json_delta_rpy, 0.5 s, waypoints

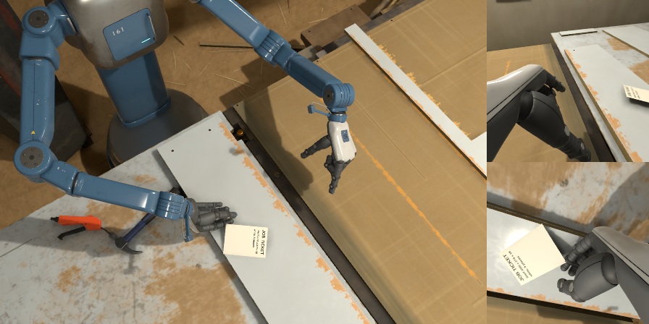R 857 -26 86, 26 89 -38, -19 -33 -92, 17, tips 22 47 176, 30 86 178, 5 86 178, -18 87 172, -39 90 155. L 910 312 160, 0 -54 -84, -100 0 1, 99, tips 22 15 175, 21 -148 176, 8 -62 106, -14 -57 94, -30 -55 85. Camera 1475 -268 1768, -41 21 -89, 53 85 -5

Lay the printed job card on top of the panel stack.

{"right": {"position": {"x": -48.9, "y": -29.5, "z": 24.0}, "rotation": {"roll": -1.5, "pitch": 3.1, "yaw": -3.1}, "grip": 0.24, "thumb": {"thumb_x": -1.0, "thumb_y": -6.0, "thumb_z": 1.0}, "index": {"index_x": 0.0, "index_y": 6.0, "index_z": 0.0}, "middle": {"middle_x": 0.8, "middle_y": 11.9, "middle_z": -0.2}, "ring": {"ring_x": 0.0, "ring_y": 6.0, "ring_z": 0.0}, "little": {"little_x": 0.0, "little_y": 6.0, "little_z": 0.0}}, "left": {"position": {"x": 0.6, "y": -0.5, "z": -0.3}, "rotation": {"roll": 0.1, "pitch": 0.0, "yaw": 0.0}, "thumb": {"thumb_x": 0.3, "thumb_y": -0.3, "thumb_z": -0.4}, "middle": {"middle_x": 0.0, "middle_y": 0.0, "middle_z": 0.1}, "ring": {"ring_x": -0.1, "ring_y": -0.8, "ring_z": -0.3}, "little": {"little_x": 0.4, "little_y": -0.8, "little_z": -0.4}}}
